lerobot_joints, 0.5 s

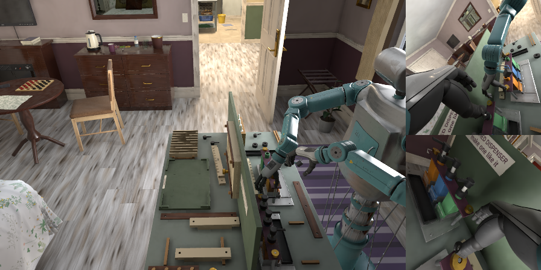R joints 75 12 -96 82 42 -53 58, 519 41 132, 0 2 -100, 89 46 1, 68, tips 25 5 123, 21 89 126, 4 89 125. L joints 93 64 -86 124 81 -45 15, 440 154 339, 13 -17 -98, -63 75 -21, 49, tips 15 -15 124, 21 -79 125, 4 -79 125. Torso joints 419. Base. Camera 808 1016 1050, 1 -84 -54, -100 0 -2
{"right_j1.pos": 74.8, "right_j2.pos": 12.3, "right_j3.pos": -95.6, "right_j4.pos": 81.5, "right_j5.pos": 42.4, "right_j6.pos": -53.0, "right_j7.pos": 57.9, "right_grip.pos": 71, "right_thumb_x.pos": 25.5, "right_thumb_y.pos": 5.2, "right_thumb_z.pos": 122.9, "right_index_x.pos": 20.7, "right_index_y.pos": 88.7, "right_index_z.pos": 125.6, "right_middle_x.pos": 3.6, "right_middle_y.pos": 88.6, "right_middle_z.pos": 125.2, "left_j1.pos": 93.3, "left_j2.pos": 63.9, "left_j3.pos": -85.9, "left_j4.pos": 124.3, "left_j5.pos": 81.4, "left_j6.pos": -45.3, "left_j7.pos": 14.9, "left_grip.pos": 51, "left_thumb_x.pos": 14.9, "left_thumb_y.pos": -14.7, "left_thumb_z.pos": 124.2, "left_index_x.pos": 20.9, "left_index_y.pos": -79.2, "left_index_z.pos": 125.2, "left_middle_x.pos": 3.9, "left_middle_y.pos": -79.0, "left_middle_z.pos": 125.5, "t1.pos": 419.2, "forward.pos": 0.0, "left.pos": 0.0, "turn_left.pos": 0.0}

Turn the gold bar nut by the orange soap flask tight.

{"right_j1.pos": 73.9, "right_j2.pos": 16.3, "right_j3.pos": -96.0, "right_j4.pos": 89.4, "right_j5.pos": 39.3, "right_j6.pos": -55.6, "right_j7.pos": 59.8, "right_grip.pos": 74, "right_thumb_x.pos": 12.2, "right_thumb_y.pos": 3.4, "right_thumb_z.pos": 123.9, "right_index_x.pos": 20.7, "right_index_y.pos": 88.4, "right_index_z.pos": 125.6, "right_middle_x.pos": 3.6, "right_middle_y.pos": 88.3, "right_middle_z.pos": 125.2, "left_j1.pos": 93.3, "left_j2.pos": 63.8, "left_j3.pos": -85.9, "left_j4.pos": 124.2, "left_j5.pos": 81.3, "left_j6.pos": -45.3, "left_j7.pos": 15.0, "left_grip.pos": 51, "left_thumb_x.pos": 15.0, "left_thumb_y.pos": -14.6, "left_thumb_z.pos": 124.2, "left_index_x.pos": 20.9, "left_index_y.pos": -79.0, "left_index_z.pos": 125.2, "left_middle_x.pos": 3.9, "left_middle_y.pos": -78.9, "left_middle_z.pos": 125.5, "t1.pos": 419.1, "forward.pos": 0.0, "left.pos": -0.6, "turn_left.pos": -0.1}
